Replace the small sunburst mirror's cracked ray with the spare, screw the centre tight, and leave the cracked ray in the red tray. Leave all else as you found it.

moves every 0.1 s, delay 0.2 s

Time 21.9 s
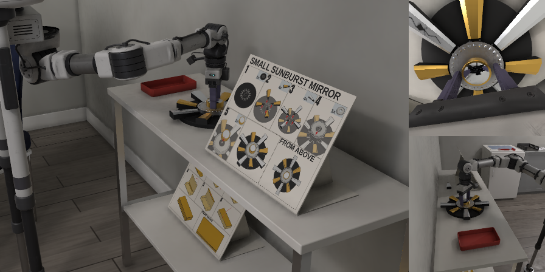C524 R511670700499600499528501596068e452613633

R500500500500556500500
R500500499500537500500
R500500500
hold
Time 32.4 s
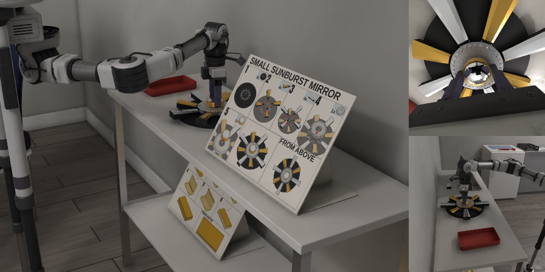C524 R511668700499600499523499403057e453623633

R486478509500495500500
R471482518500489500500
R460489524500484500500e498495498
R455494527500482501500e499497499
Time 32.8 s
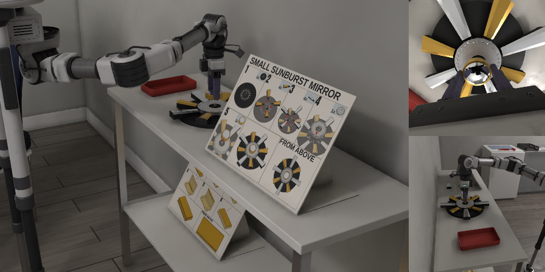C524 R509661701499600499526499403057e453618633

R454500528501482501500e501501501
R454507529501482501500e503506503
R455513528501483501500e504506505
R456516527500483501500
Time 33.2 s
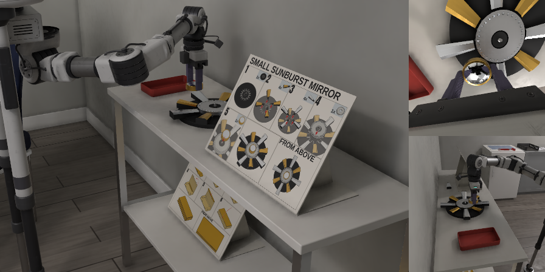C524 R492658711500600499548499412057e452617633

R461520524500485501500
R471525518500488501500
R482529511500493501500
R491530505e501515499
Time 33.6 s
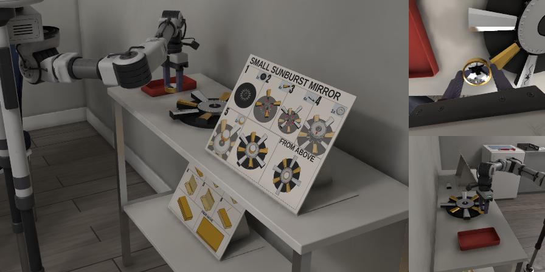C524 R474664722499600499567500426057e454621636

R497525502501499500500e499511497
R500517500
R501508500500500500517
R501503500
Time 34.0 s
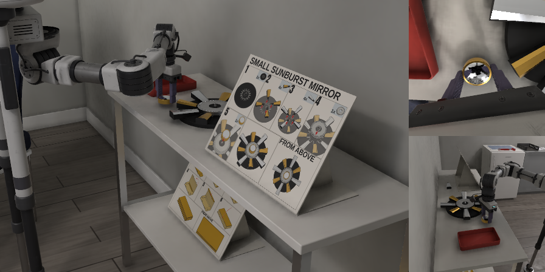C524 R469676725498600499572501430057e455626636

hold
hold
R500500500
hold
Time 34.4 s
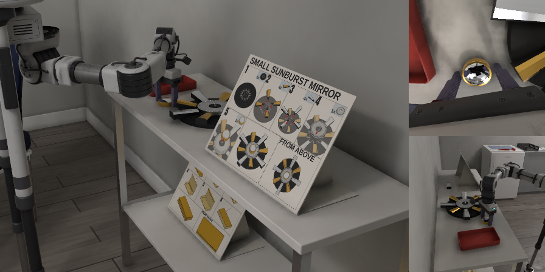C524 R470678725498600499572501430074e455627636

hold
hold
R500487500
R500473498500500499481
R502463491502502497500
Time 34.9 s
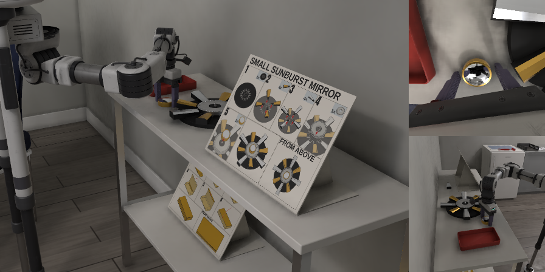C524 R470678725498600499572501430074e455628636

R504462481503505494500e485482479
R508471471505508491500e476489467
R510483464506510489500e468497459
R511491461507511488500
